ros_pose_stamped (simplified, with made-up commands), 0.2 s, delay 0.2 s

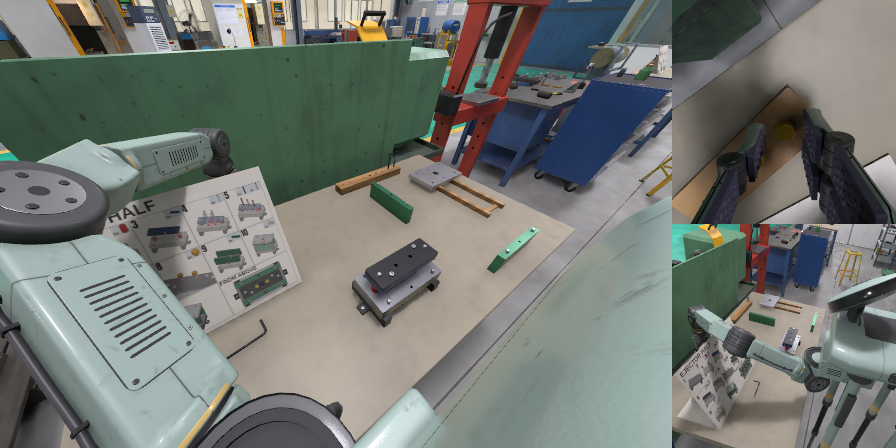R 822 -99 42, 0 0 -100, -58 -81 0, 30. Base. Camera 224 -48 504, 61 -42 -67, -57 -82 0
pose: {position: {x: 0.8216, y: -0.0994, z: 0.0417}, orientation: {x: -0.952, y: 0.305, z: 0.000, w: 0.001}}
gripper: {position: 0.0298}
base: {forward: 0.0000, left: 0.0000, turn_left: 0.000}

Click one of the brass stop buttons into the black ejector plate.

pose: {position: {x: 0.8217, y: -0.0996, z: 0.0349}, orientation: {x: -0.952, y: 0.305, z: 0.000, w: 0.000}}
base: {forward: -0.0001, left: 0.0001, turn_left: 0.000}
